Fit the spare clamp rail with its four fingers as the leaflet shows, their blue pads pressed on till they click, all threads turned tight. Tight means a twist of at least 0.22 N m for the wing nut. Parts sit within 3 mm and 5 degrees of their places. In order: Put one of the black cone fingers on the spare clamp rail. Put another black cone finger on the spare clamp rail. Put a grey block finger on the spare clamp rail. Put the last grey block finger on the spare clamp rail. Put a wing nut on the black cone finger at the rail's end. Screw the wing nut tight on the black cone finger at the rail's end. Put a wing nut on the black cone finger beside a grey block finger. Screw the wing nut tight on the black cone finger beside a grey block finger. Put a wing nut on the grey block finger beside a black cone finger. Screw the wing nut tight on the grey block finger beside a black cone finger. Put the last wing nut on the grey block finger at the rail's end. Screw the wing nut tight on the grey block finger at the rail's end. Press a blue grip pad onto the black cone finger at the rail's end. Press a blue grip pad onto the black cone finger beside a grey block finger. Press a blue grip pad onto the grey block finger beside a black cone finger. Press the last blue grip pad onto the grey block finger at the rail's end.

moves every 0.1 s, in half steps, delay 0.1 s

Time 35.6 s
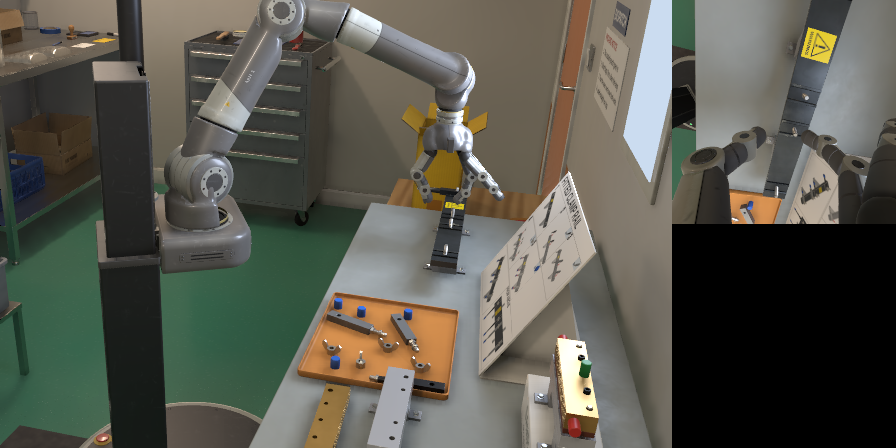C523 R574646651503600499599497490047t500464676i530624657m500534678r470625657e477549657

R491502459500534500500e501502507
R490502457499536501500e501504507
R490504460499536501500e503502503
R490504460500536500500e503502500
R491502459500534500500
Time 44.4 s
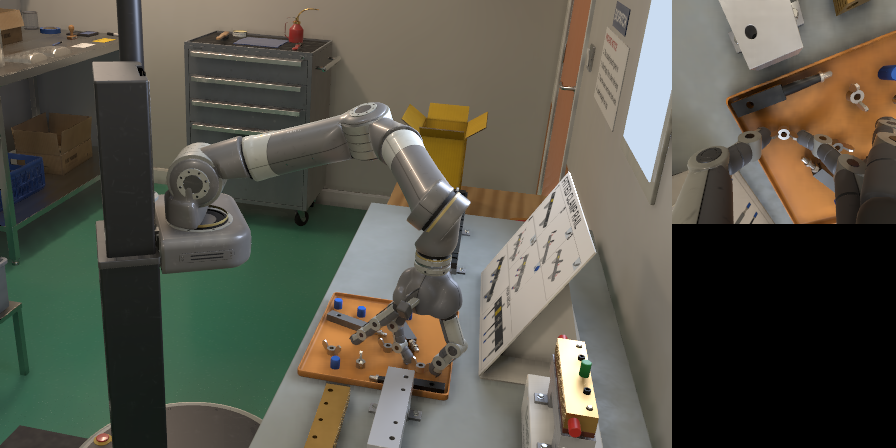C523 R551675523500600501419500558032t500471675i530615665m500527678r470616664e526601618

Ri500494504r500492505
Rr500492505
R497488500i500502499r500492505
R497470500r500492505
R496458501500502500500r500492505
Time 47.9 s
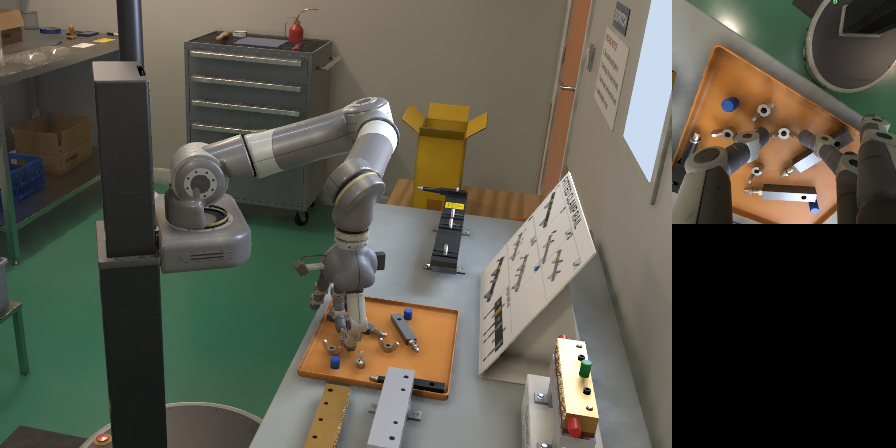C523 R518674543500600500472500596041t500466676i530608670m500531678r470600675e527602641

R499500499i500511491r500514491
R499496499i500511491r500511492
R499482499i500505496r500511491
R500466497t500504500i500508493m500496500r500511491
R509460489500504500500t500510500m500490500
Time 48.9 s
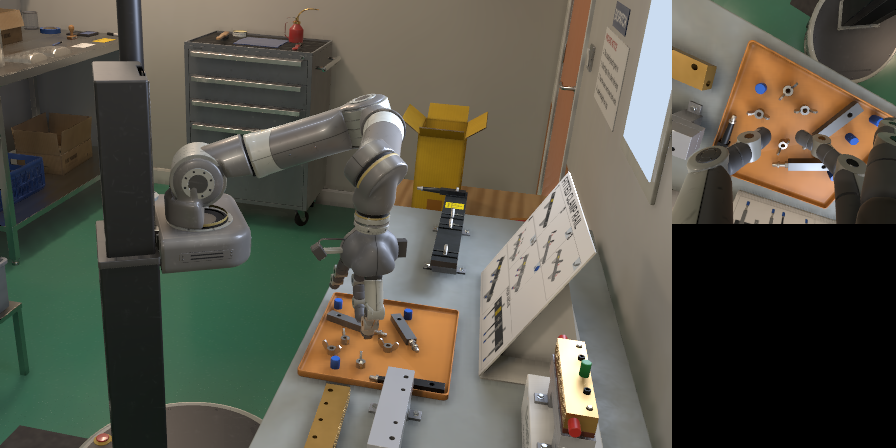C523 R529663532500600500484500599024t500473675i530622659m500521676r470624658e527600630

R572492425499524499500t500505500i500500499m500494499r500499501
R573496426499524499500t500498502i500502498m500507503r500502498
R569498430499524499500t500499501
R560500438500520497500i500505496
R545502452499514496500
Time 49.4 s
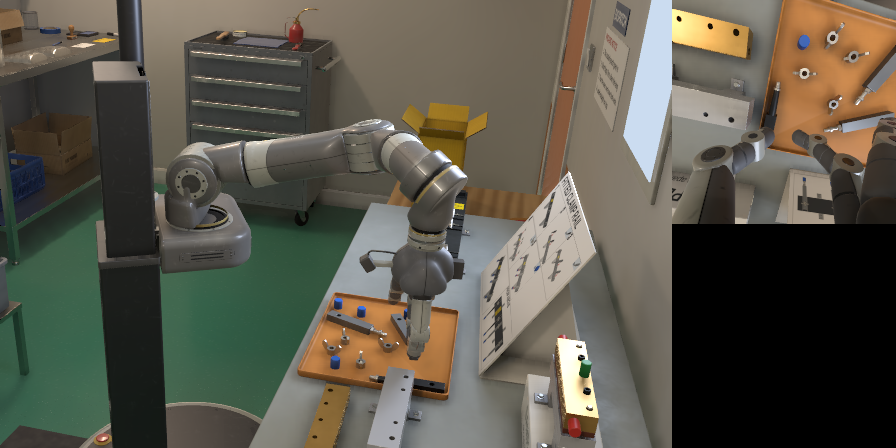C523 R549661513498600501507499600024t500475676i530622659m500522678r470624657e527608607

R532504467499508496500i500503497
R518510484m500501500
R504518493
R500512497499500499500
R499504499
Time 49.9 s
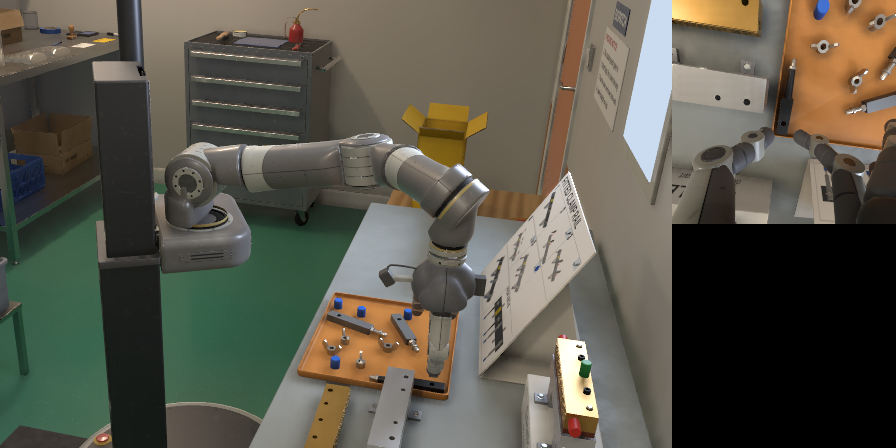C523 R554664508500600501510499599026t500475676i530625657m500523678r470624657e526611601

hold
hold
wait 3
R498508504e504514507
R498518507499500499500
R500526506
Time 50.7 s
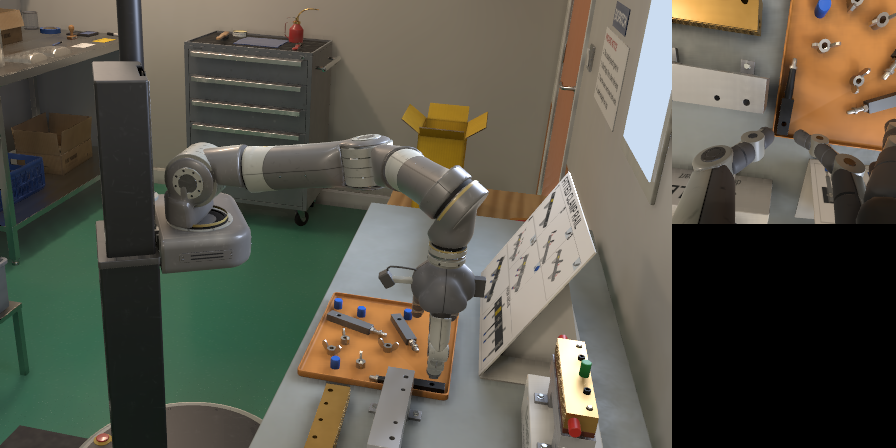C523 R554666508500600500511500599026t500475676i530625656m500523678r470624657e527614602

R500524503
R496522501
R497520500
R499514501
R499510501
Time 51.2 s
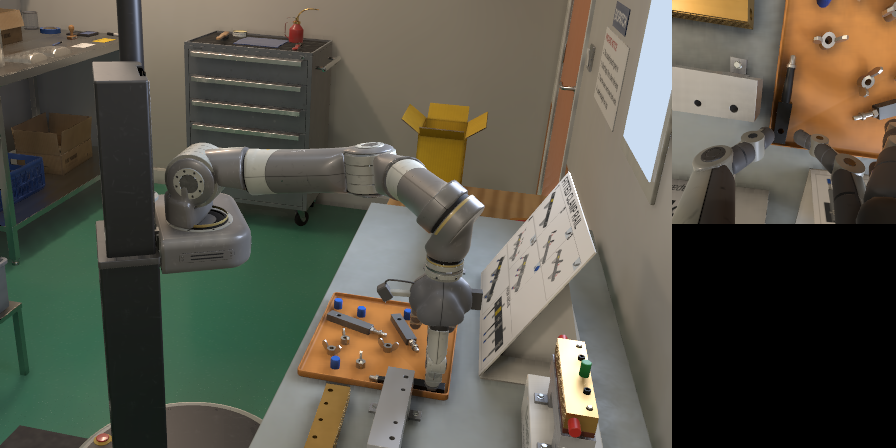C523 R554672509500600500510500599026t500475676i530625656m500523678r470624657e528617604

R500504511
R499500520
R501498524
R501500524
R503500524
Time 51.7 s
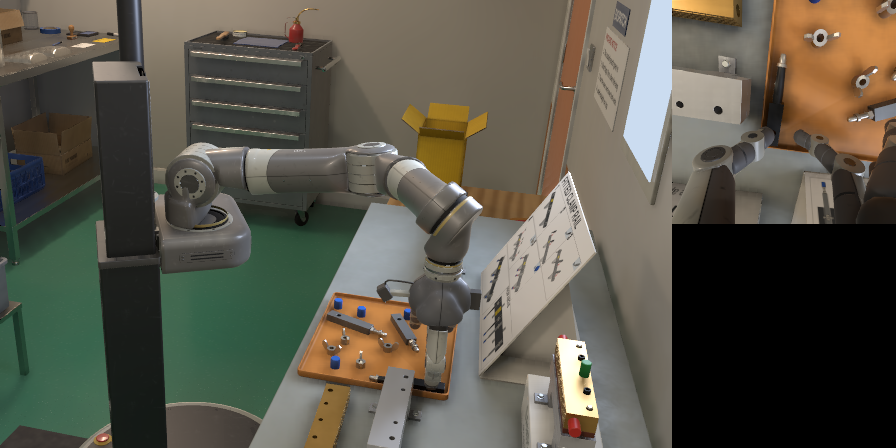C523 R554673513501600499510500599026t500474676i530625656m500523678r470624657e529617609

R502500523
hold
hold
R496502490
R495504483
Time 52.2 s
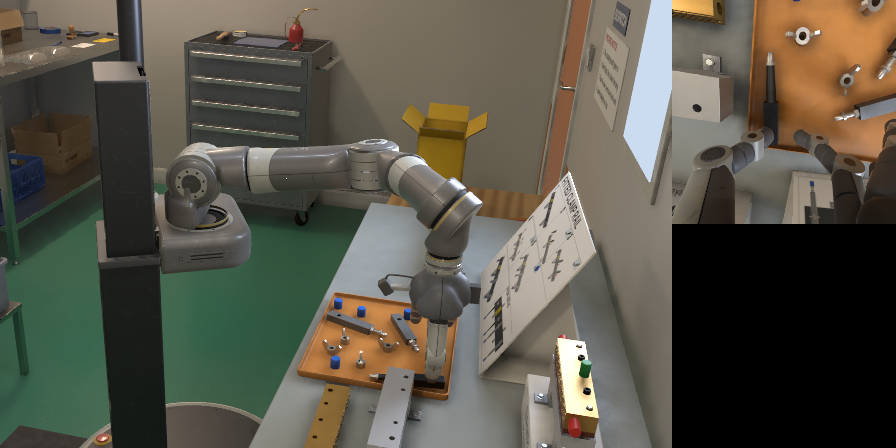C523 R555673517501600499510500599026t500474676i530625656m500523678r470624657e530617611

R496508484
R498512489
R499512496t500499500
R499514499
hold
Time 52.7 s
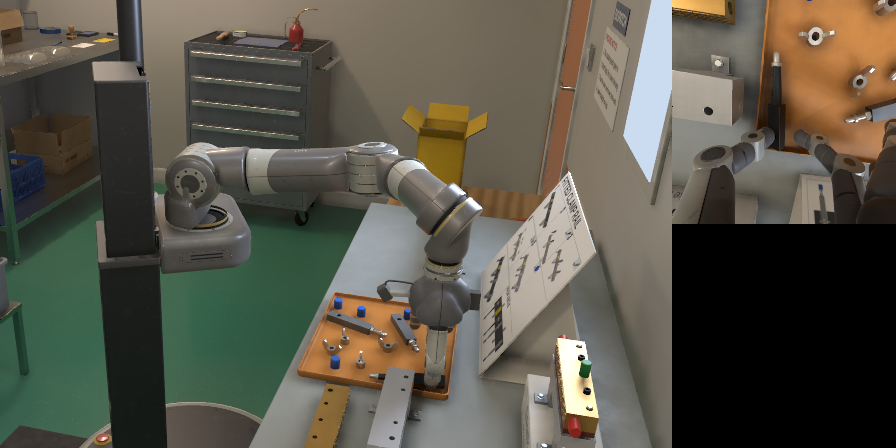C523 R554674513500600499510501599026t500475675i530625656m500523678r470624657e529618609

hold
hold
hold
hold
hold
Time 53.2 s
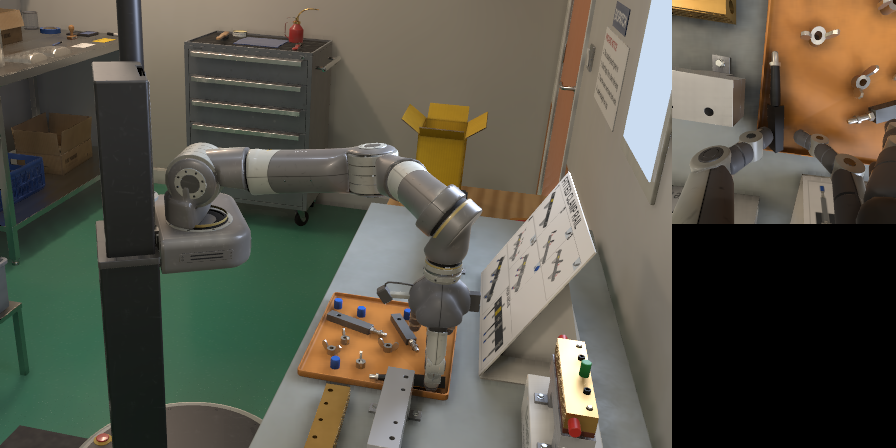C523 R554674513500600499510501599027t500473676i530625656m500523678r470624657e529618609

R500504503t500502501
R498500504
R500500506
R500500508t500503500
R500500508
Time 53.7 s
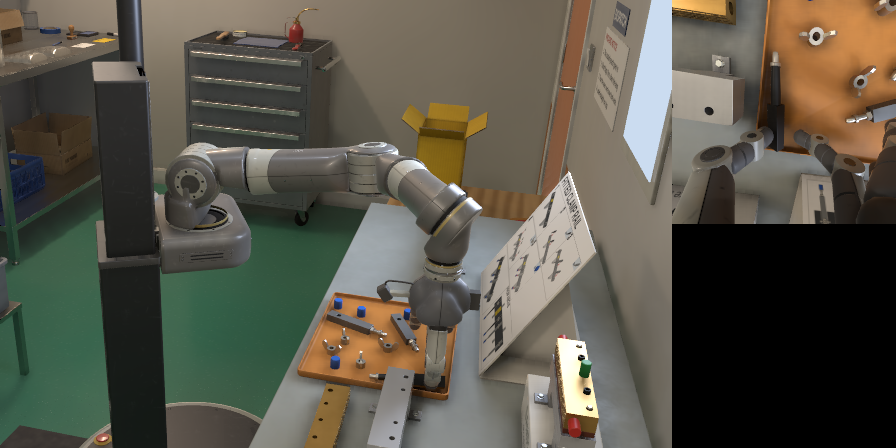C523 R554674514500600499510501599026t500474676i530625656m500523678r470624657e529618609

R500500508
hold
R500502503
Rt500499500
Rt500498500
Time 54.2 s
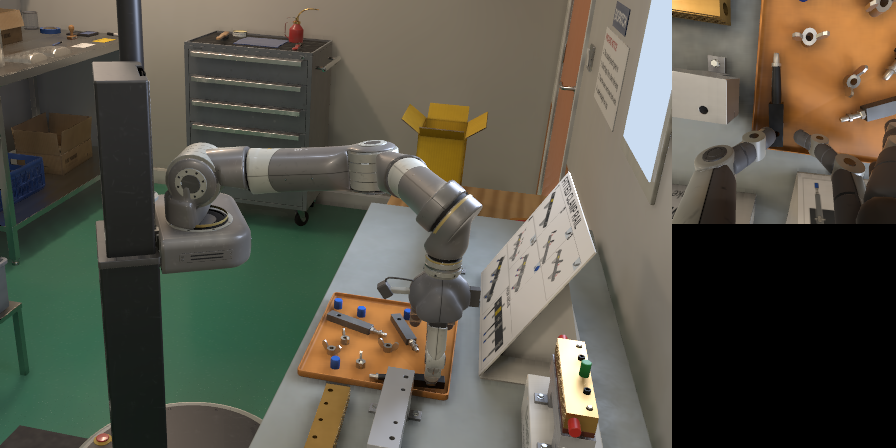C523 R554673515500600499510501599024t500476676i530625656m500523678r470624657e530617610

hold
Rt500498500
Rt500497500
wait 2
Rt500498501
hold
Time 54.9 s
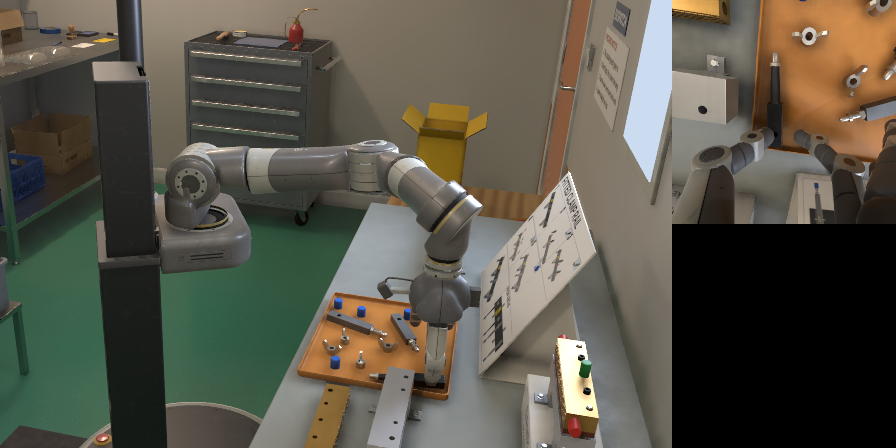C523 R554673515500600500510500599026t500474675i530625656m500523678r470624657e530617610

hold
R499498499
R499496499
R497496494
R498498489t500501500
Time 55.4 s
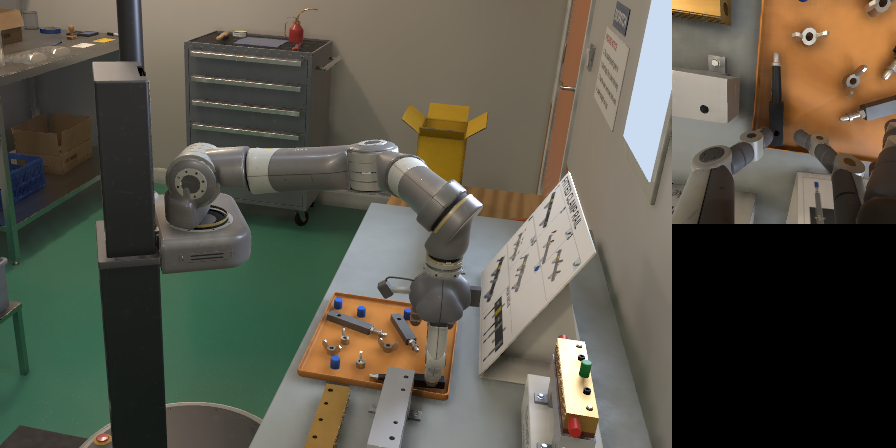C523 R554673515500600500510500599028t500473676i530625656m500523678r470624657e529617610

R496502487
R496506490
R497506494
R499506499
R498504504
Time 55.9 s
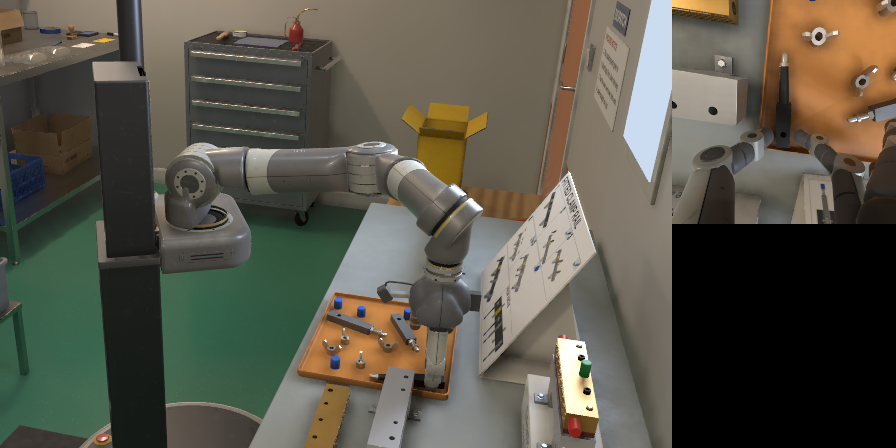C523 R554674513500600500510500599027t500474676i530625656m500523678r470624657e529618608

R498502510
R500500511
R500500508
R500500506
hold
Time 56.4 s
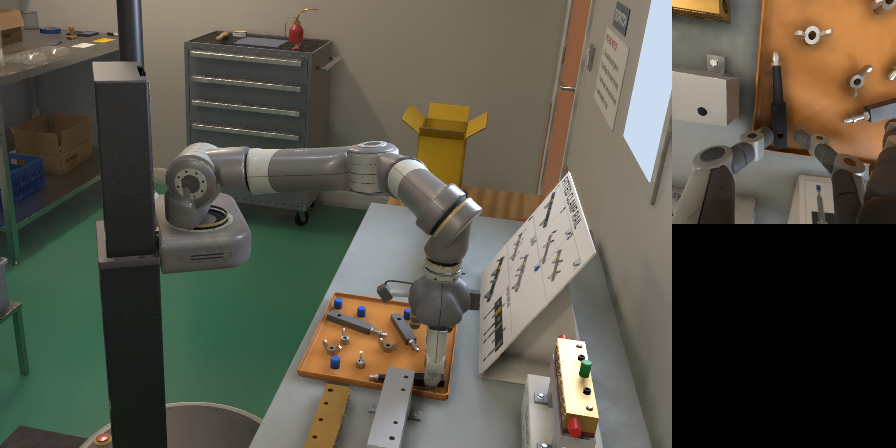C523 R554674515501600500510500599027t500474676i530625656m500523678r470624657e530618610

R497500497t500501500
R496500493
R496502493
R499506496
hold
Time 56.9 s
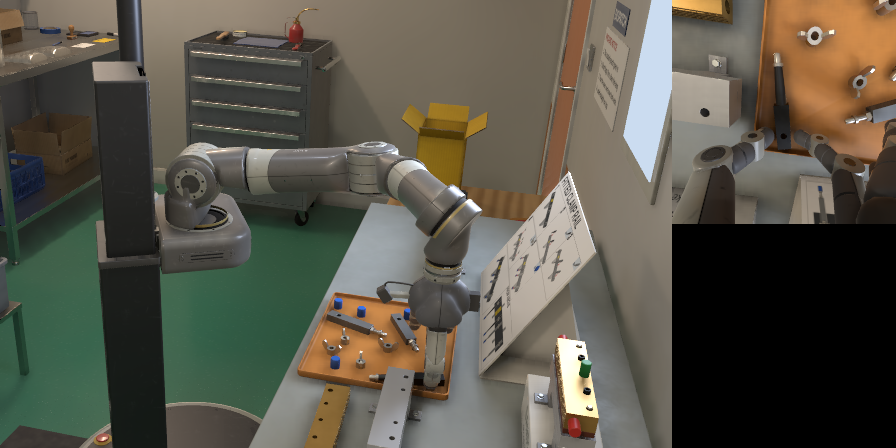C523 R554675514500600500510500599026t500474676i530625656m500523678r470624657e529618609

R499504499
hold
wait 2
Rt500505500m500495500
hold
Rt500505500m500495500
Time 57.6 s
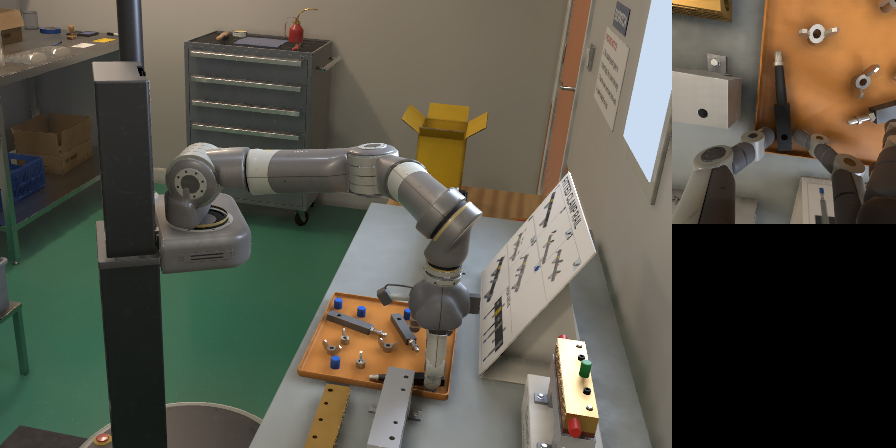C523 R554676514500600500510500599022t500476676i530625656m500521678r470624657e529618609

Rt500505500m500494500
Rt500502499i500499501m500496498r500500501
Rt500505497i500495505m500491496r500497503
Rt500508496i500493506m500487494r500493506
Rt500509497i500493506m500487495r500493506
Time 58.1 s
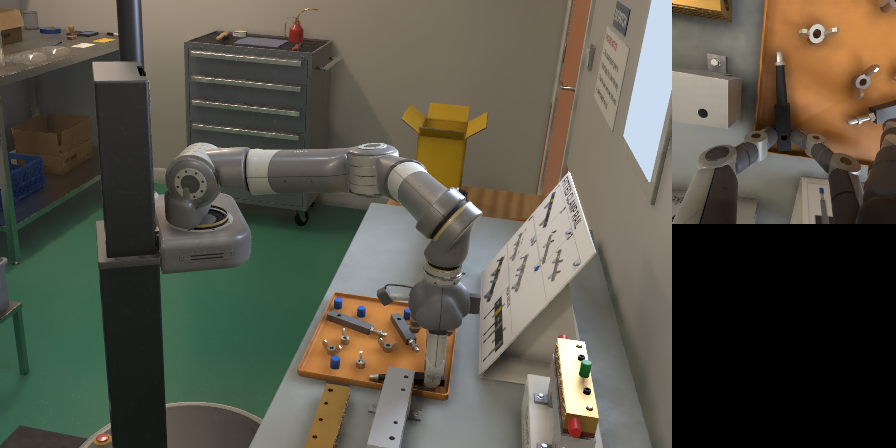C523 R554676514500600500510500599016t500479675i530621660m500518678r470622659e529619609

Ri500492506r500492506
Ri500492506r500492506
Ri500492506r500492506
Ri500492505r500492505
Ri500492505r500492505
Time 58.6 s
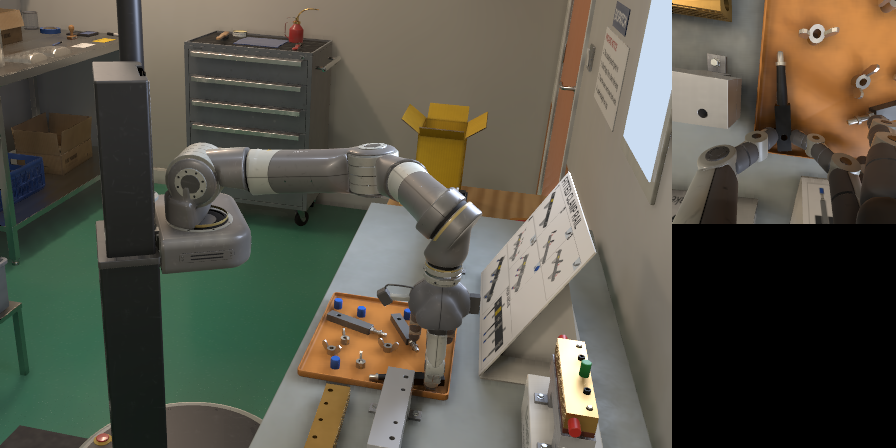C523 R554676514500600500510500599015t500480676i530610668m500518678r470610668e529618609

Ri500493504r500492505
R499498501i500492505r500492505
R500498506i500493504r500493504
R502498514
R502498520e506510521
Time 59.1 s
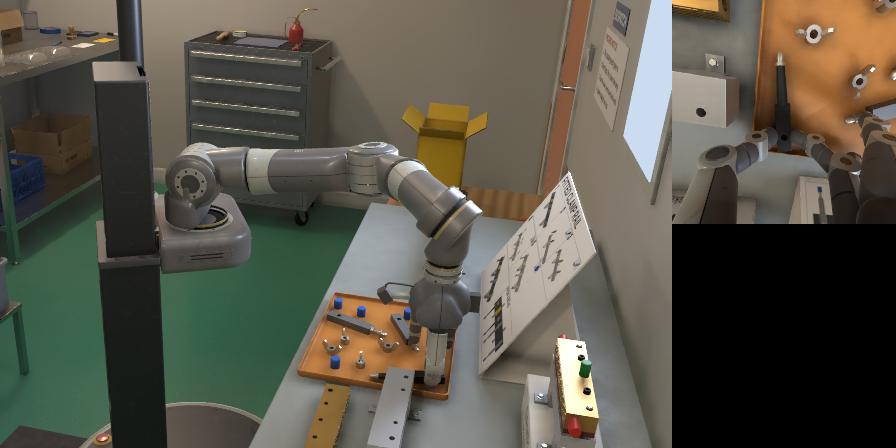C523 R555675515500600500510500599015t500480676i530601674m500518678r470599675e530618610

R506500524i500497501r500498501e508514526
R508504526i500497501e506508530
R505504523
R504506519i500498501
R504508513
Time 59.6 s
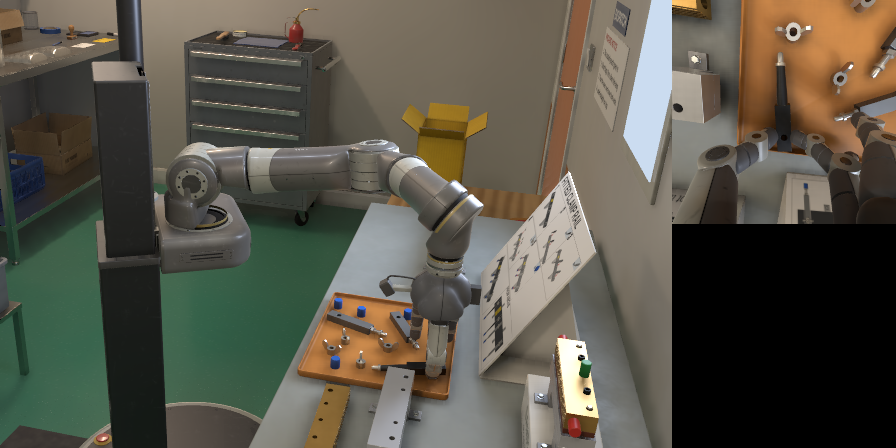C523 R556674520500600501510499599015t500480676i530594676m500518678r470597676e530618614

hold
hold
R501510504494502500500
hold
hold
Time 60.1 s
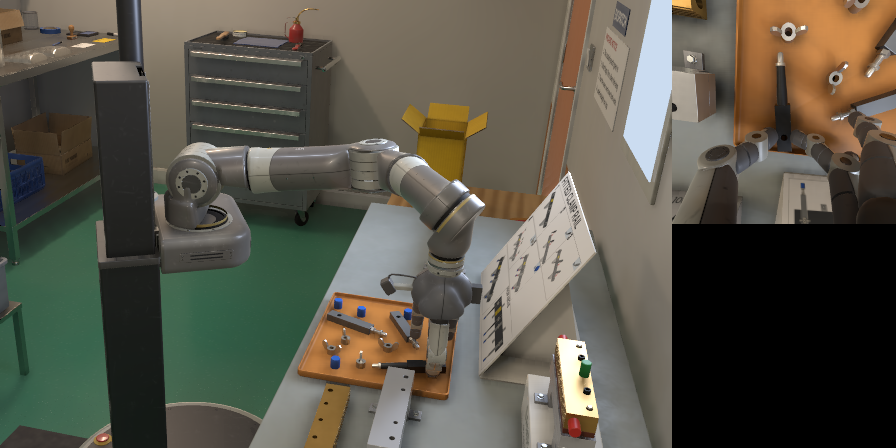C523 R556674521499600502510498599015t500480676i530593677m500518678r470597676e530618614

Rt500505498i500501499m500492497
R503508503t500501500i500501500m500499500
Rt500499500i500501500m500501500
Rt500497500i500501500m500502500
Rt500496500i500499500m500503500
Rt500494500i500506497m500505500r500505497
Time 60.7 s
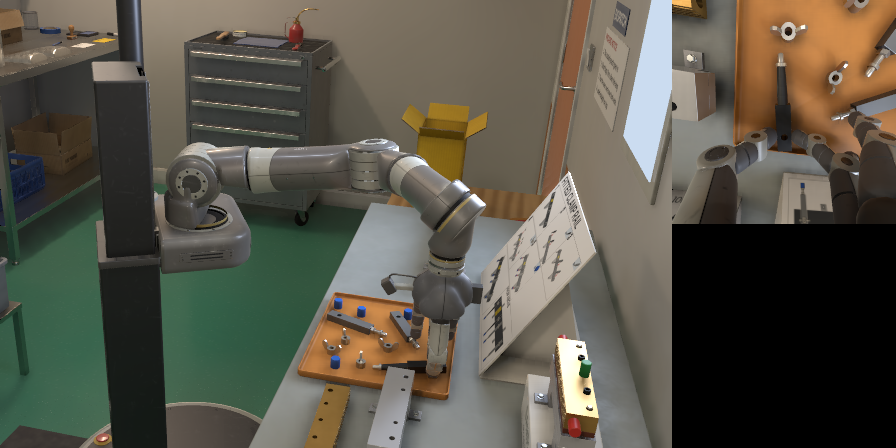C523 R556674521499600502510498599020t500478676i530593677m500520678r470597676e530618614

Ri500516492r500515491
Rt500497500i500528484r500516490
Ri500522486r500516489
Ri500521483r500514490
R497498500i500507494r500510492
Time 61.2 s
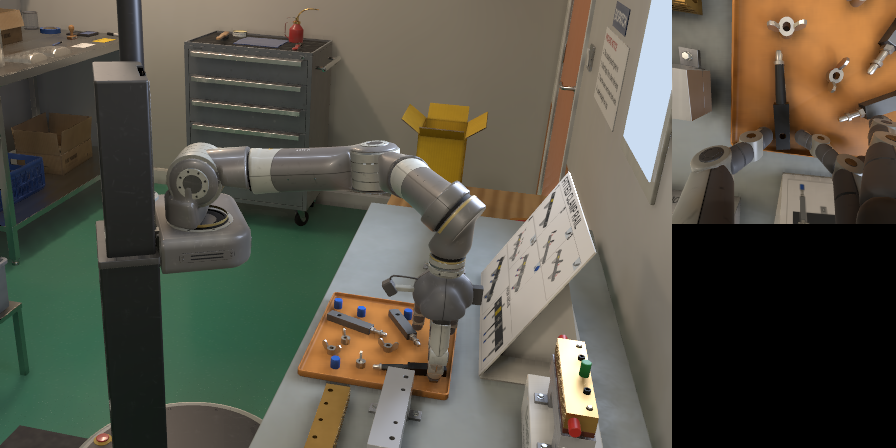C523 R556675522500600500511500599029t500473676i530617664m500525678r470616664e531619616

R497496500i500507494r500506495
Ri500502498r500503497
hold
R500498500
hold
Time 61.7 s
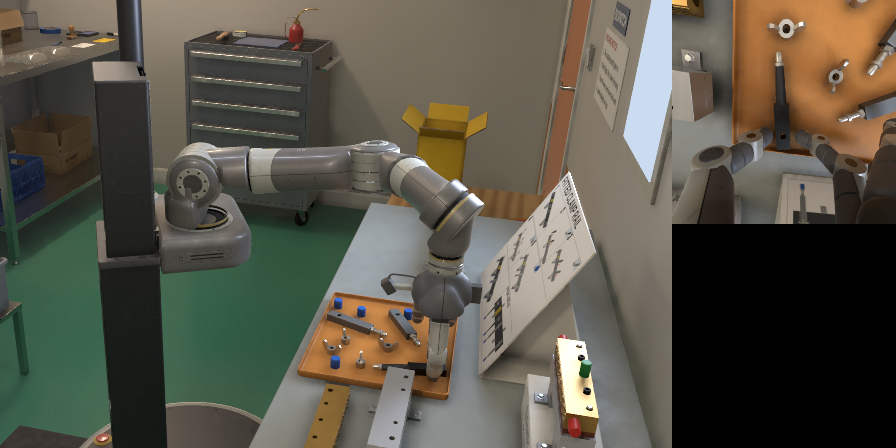C523 R556675522500600499511501599029t500473676i530624657m500525678r470624657e531619616

hold
R479502498500494500500
R462504497501486499500
R460504499501486499500
R469504499500490500500
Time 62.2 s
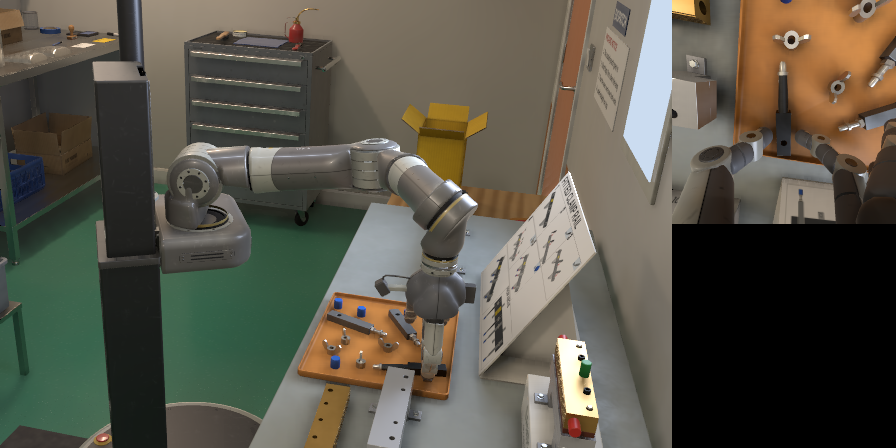C523 R551675521501600500504500600029t500473676i530625657m500525678r470624657e531617617

R483504499
R492504500
R496504498
hold
R496504498
hold
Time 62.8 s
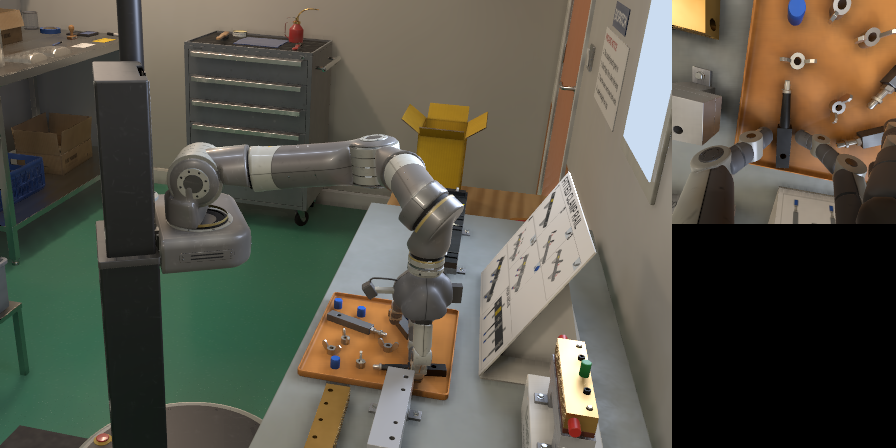C523 R548676521501600500501500600029t500473676i530625657m500525678r470624657e531617618

hold
Rt500505500m500495500
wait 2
Rt500505500m500494500
Rt500505500
Rt500505500m500495500
Rt500506500m500494500
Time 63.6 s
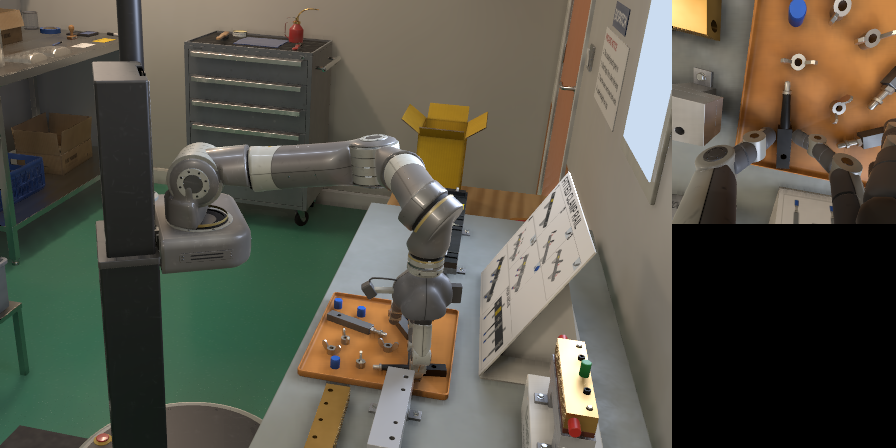C523 R548676521501600499501500600019t500478676i530625657m500520679r470624657e531617618

Rt500501499m500493499
Rt500506497i500499501m500490496r500499501
Rt500515493i500494505m500477489r500495504
Rt500524489i500493506m500465481r500493506
Rt500525489i500492506m500463480r500492506
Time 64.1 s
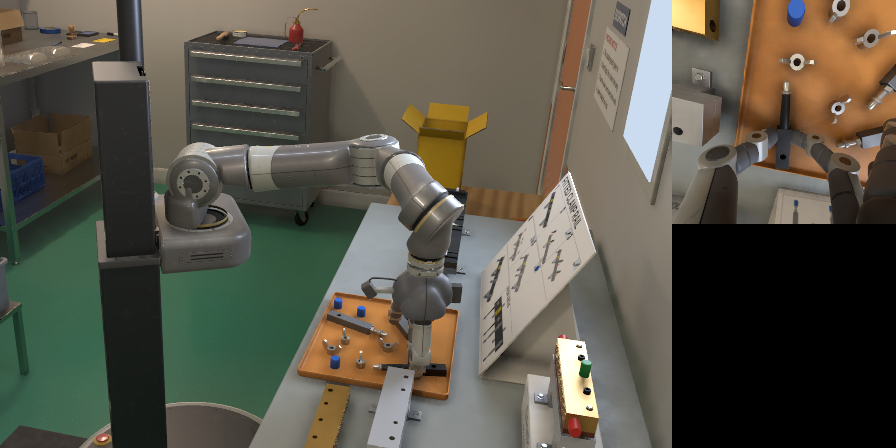C523 R548676521500600500501500600014t500480675i530621660m500518678r470622659e531617618

Ri500492506r500492506
Rt500524489i500492506r500492506
Ri500492505r500492505
Ri500492505r500492505
Ri500492505r500492505
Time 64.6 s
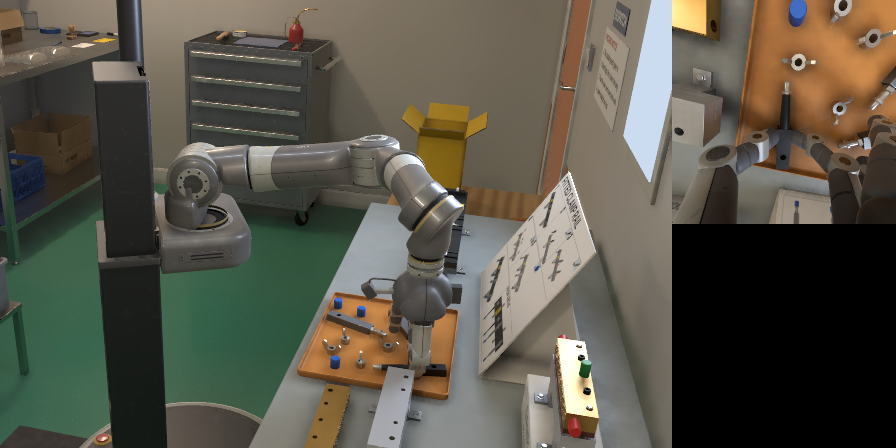C523 R548676521500600499501501600013t500481675i530609669m500517678r470609668e531617618

R499494501i500492505r500492505
R499476501i500492505r500492504
R499462501500498500500i500494503r500492504
R498460504500494500500
R500464511501490501500
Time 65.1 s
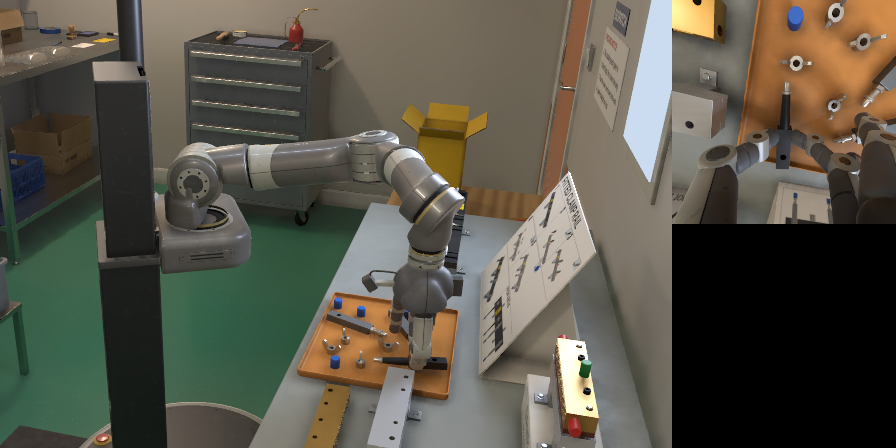C523 R548670521500600500500500600013t500481675i530598675m500517678r470597675e530612618

R501468518501484501500i500498501r500498501
R502470526500482500500
R502472531500480500500
R503476538500478500500
R503480544500476500500
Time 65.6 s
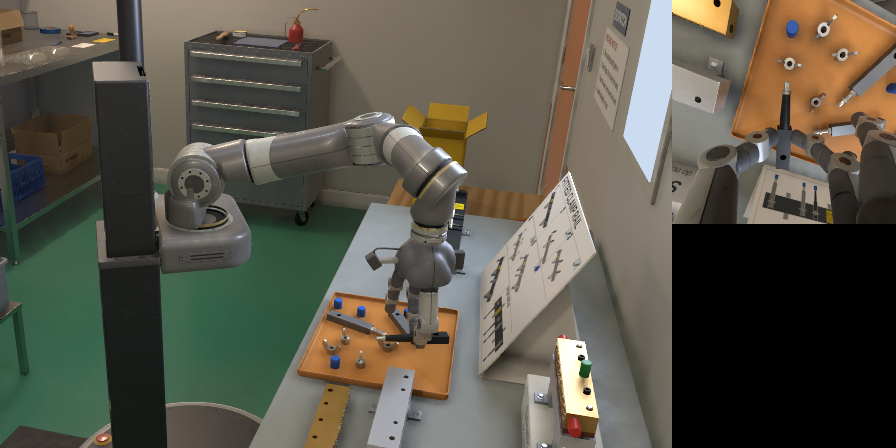C523 R549662528500600500483500599013t500481675i530596676m500517678r470595676e528603626

R503484541500480500500
R502488534501488501500
R501492521501476501500
R500496508501448499500e490472507
R497498500501422499500
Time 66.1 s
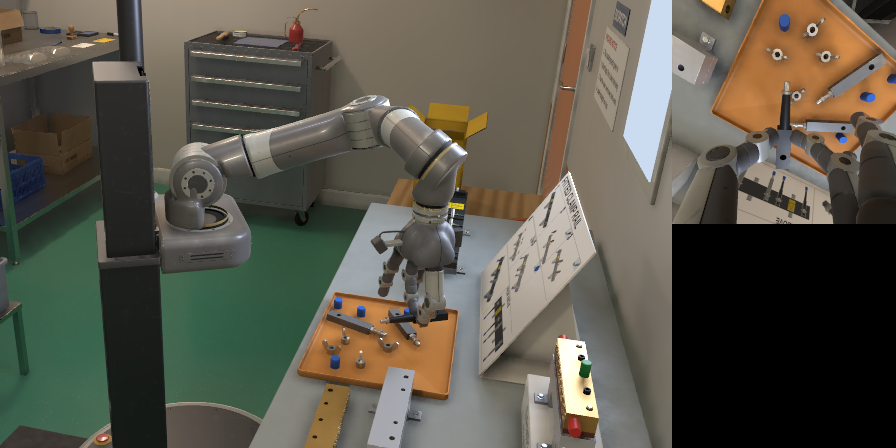C523 R550659537500600500460500592013t500481675i530596676m500517678r470595676e526597633

R499500499500406500500
R500500500500398500500
R499498501500394500500
R499498499500394500500
R497498500500394500500
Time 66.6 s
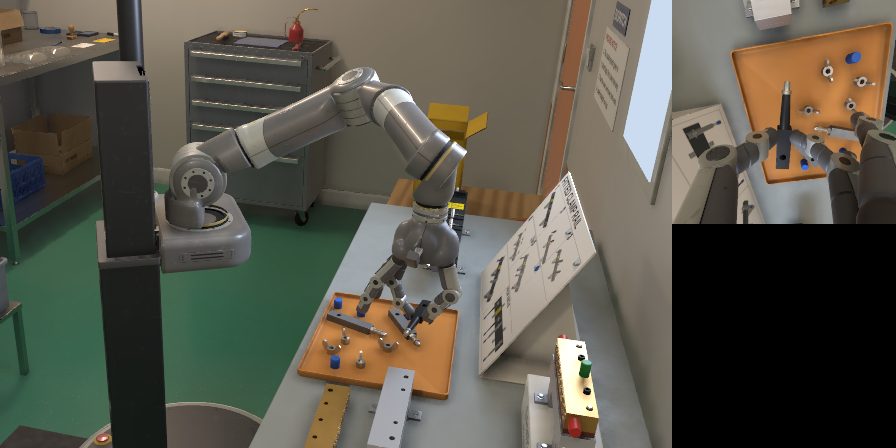C523 R550659537500600500402500521013t500481675i530596676m500517678r470595676e518581630

R497498500500396500500e467454485
R497498500500396500500
R499500499500394500500
R499500499500394500500
R497498500500396500500
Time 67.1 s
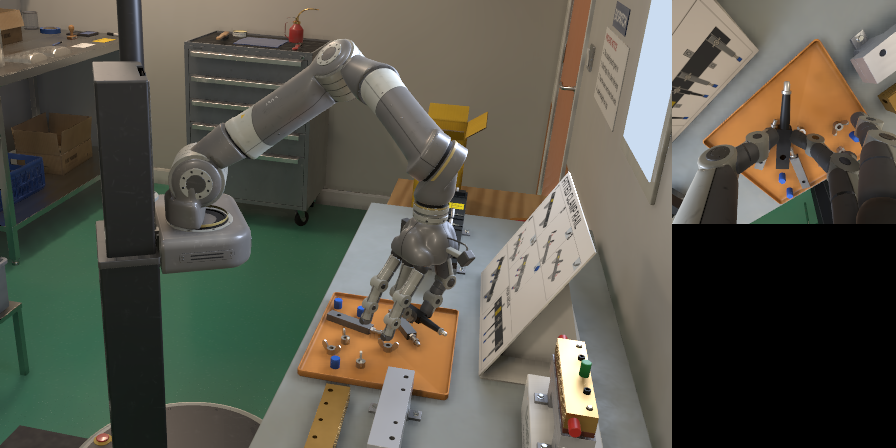C523 R550659537499600500432500427013t500481675i530596676m500517678r470595676e508568623

R497498500501396499500
R497498500501394499500e470472476
R497500500500396500500
R499500501500396500500
R499498499500396500500
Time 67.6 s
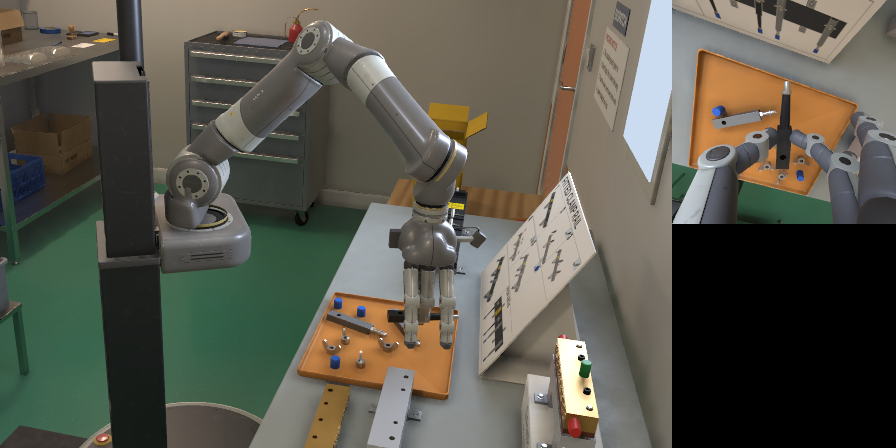C523 R550659537499600500527500404013t500481675i530596676m500517678r470595676e499560616

R499498499500402500500
R499500501501412499500
R497498500501438499500
R496498498500474500500
hold
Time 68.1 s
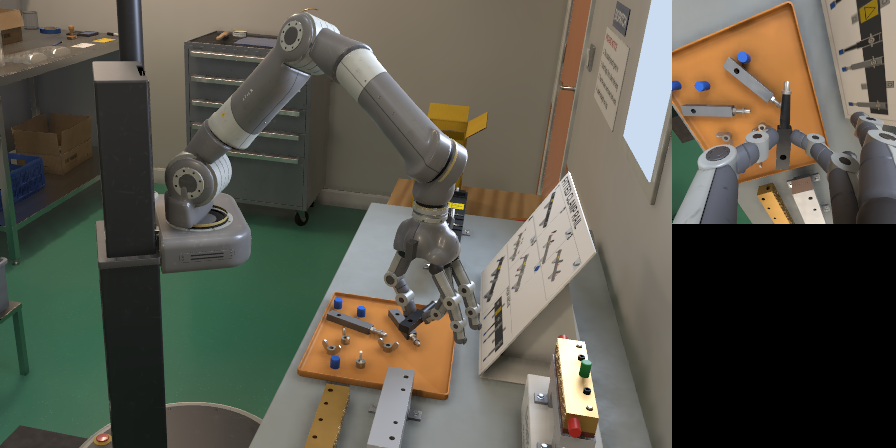C523 R550659537500600500586500449013t500481675i530596676m500517678r470595676e493556611

hold
R502498523
R507494548499498499500
R510490572495488494500
R510488581492480488500
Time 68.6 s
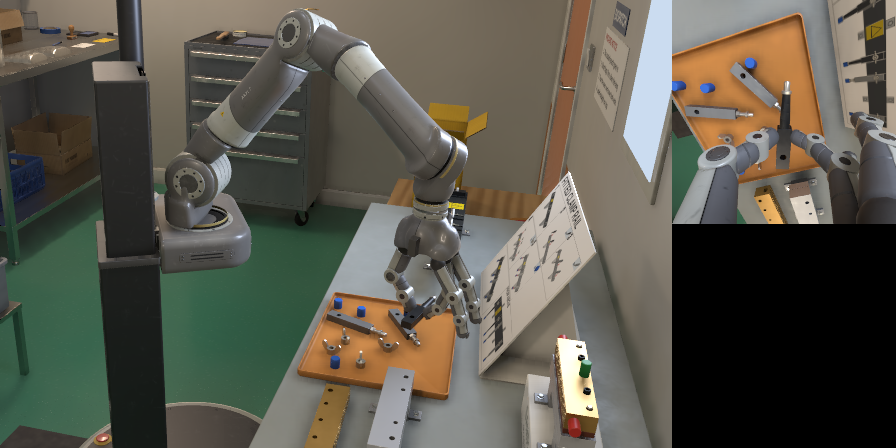C523 R551658544501600499587499451013t500481675i530596676m500517678r470595676e489553617

R509488580491474487500
R508490572491468487500
R509492568492466488500
R508492567489466488500
R508492567489466488500
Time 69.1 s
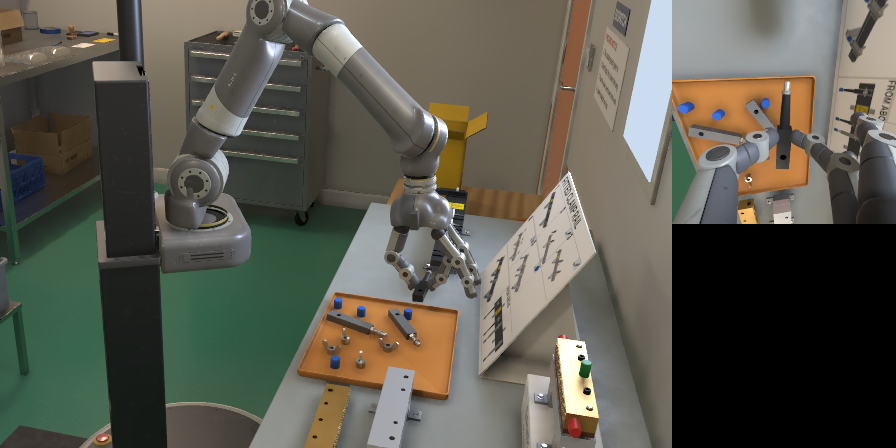C523 R554655565514599492596484478013t500481675i530596676m500517678r470595676e472543626

R508490567491466487500
R508490567492468488500
R508492570490468490500
R509492571490466493500
R509490571493464496500
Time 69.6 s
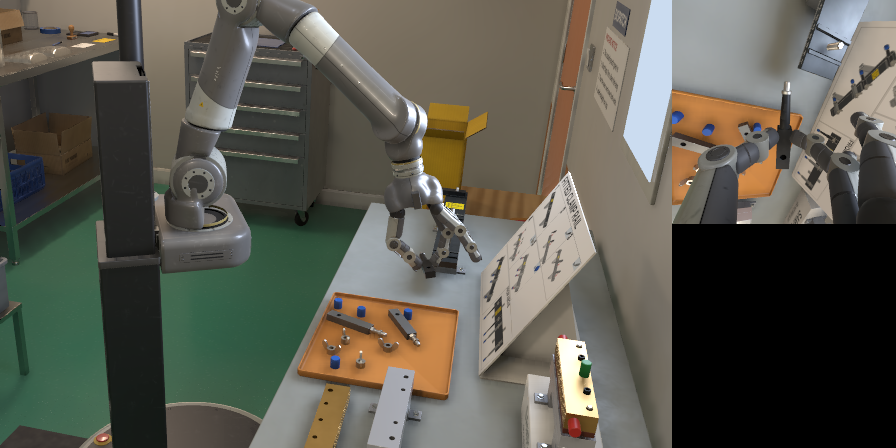C523 R557653584528595489596473512013t500481675i530596676m500517678r470595676e458538628

R512490571494464500500
R510492572494464500500
R512490574494464500500
R510490572494464503500
R512490571496464507500
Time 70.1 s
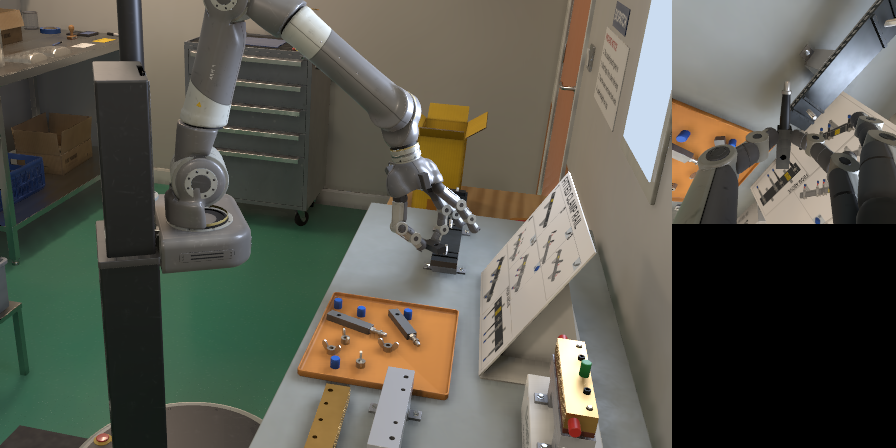C523 R560651605532595493585474546013t500481675i530596676m500517678r470595676e454537630

R512490571497464508500
R512490571497464511500
R512490568497466514500
R512492565498468516500
R512492565498468516500
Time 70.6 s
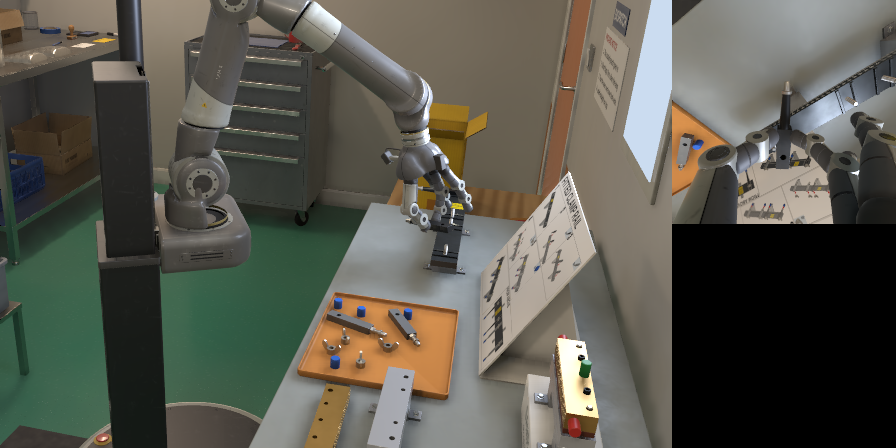C523 R564648625523597499567485573013t500481675i530596676m500517678r470595676e460539633

R512492565498466516500
R512492565497466517500
R512492565498468516500e541518530
R512492565498468516500
R512492571498466513500
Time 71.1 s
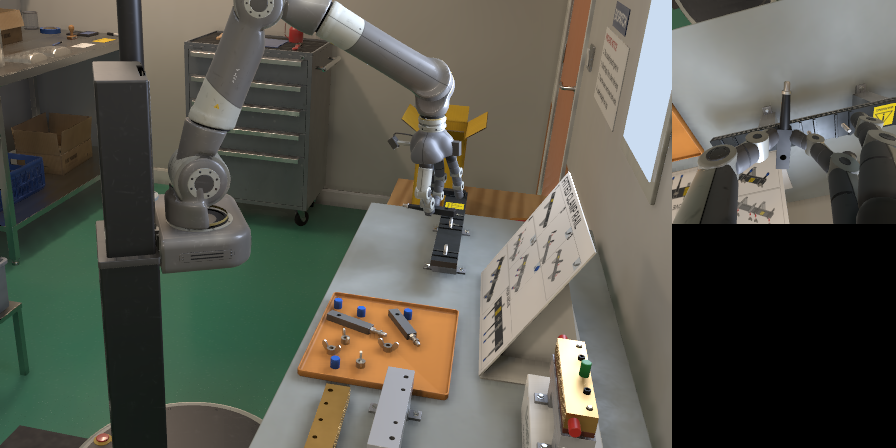C523 R567646643507600501541496591013t500481675i530596676m500517678r470595676e470543640

R513494573498468510500
R511496564498478507500
R508498550500490503500
R503506530500496500500
R500514511
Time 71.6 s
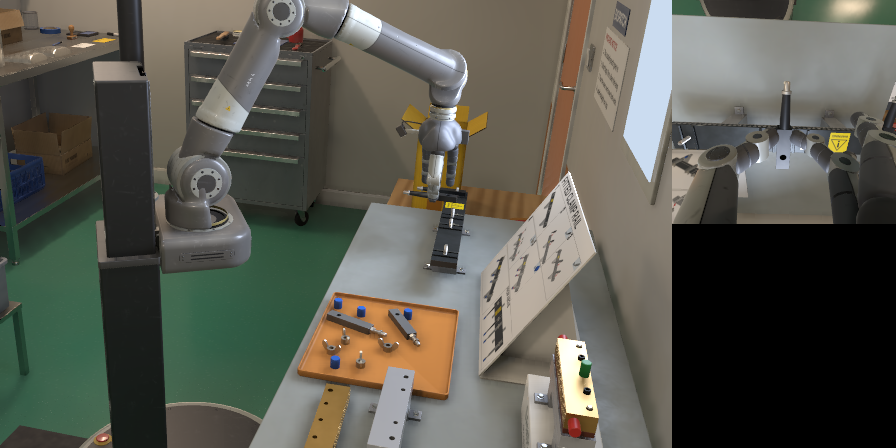C523 R570645660500600500521500598013t500481675i530596676m500517678r470595676e477546646

R499512501
R499506499
R497500500501500499500
hold
R499500499
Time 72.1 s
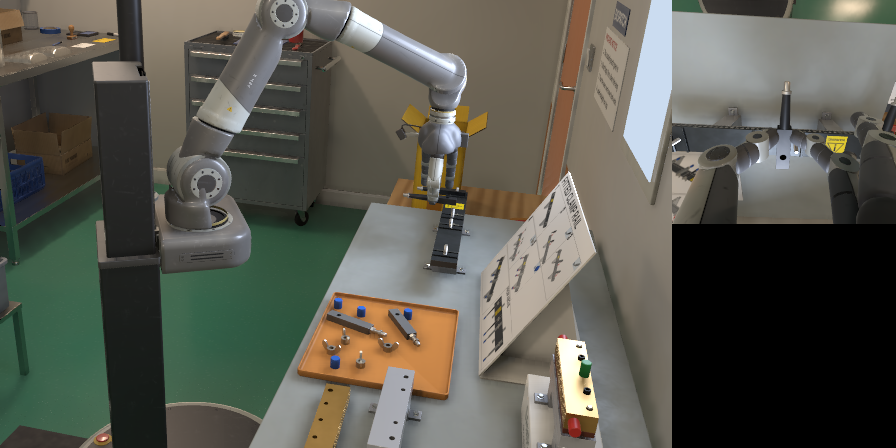C523 R570648661500600500521500598013t500481675i530596676m500517678r470595676e477547646

R499500499
hold
hold
hold
R508500509
R516504518
